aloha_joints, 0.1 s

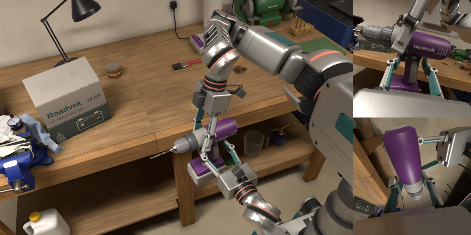R joints 113 62 -87 128 -111 105 -151, 450 -262 203, 28 16 -95, -11 98 13, 54. L joints 41 6 -64 107 -129 27 -20, 415 -265 160, 11 -99 4, -99 -11 0, 66. Torso joints 326. Camera 667 284 886, -18 -69 -70, -94 32 -7
[0.715, 0.100, -1.113, 1.864, -2.255, 0.475, -0.346, 0.46, 1.978, 1.089, -1.513, 2.238, -1.943, 1.835, -2.629, 0.38, 0.326]

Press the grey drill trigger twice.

[0.715, 0.106, -1.118, 1.864, -2.242, 0.458, -0.358, 0.27, 1.985, 1.086, -1.510, 2.234, -1.937, 1.845, -2.634, 0.31, 0.327]
